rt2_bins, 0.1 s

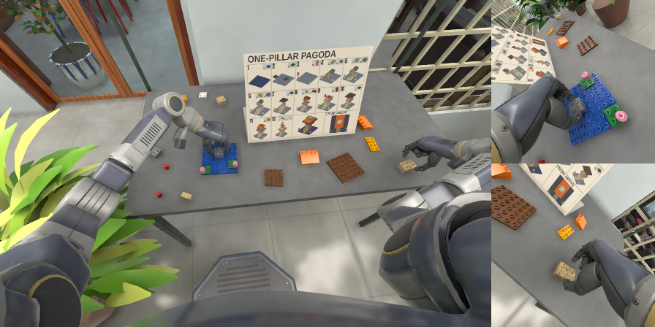R 399 -616 40, 0 0 -100, 97 23 0, 26, tips 15 19 124, 15 76 125, 6 44 74, -10 40 66, -22 39 60. L 527 37 29, 0 0 -100, 4 100 0, 16, tips 15 -25 124, 15 -68 126, 6 -45 63, -10 -43 56, -22 -41 51. Base. Camera 100 -10 644, 51 -6 -86, -12 -99 0

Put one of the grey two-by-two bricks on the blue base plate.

0 128 128 125 128 128 128 200 128 129 128 128 127 128 128 128 128 128 128 128 128 128 128 128 128 130 128 128 128 202 128 129 128 128 127 128 128 128 128 128 128 128 128 128 128 128 128 128
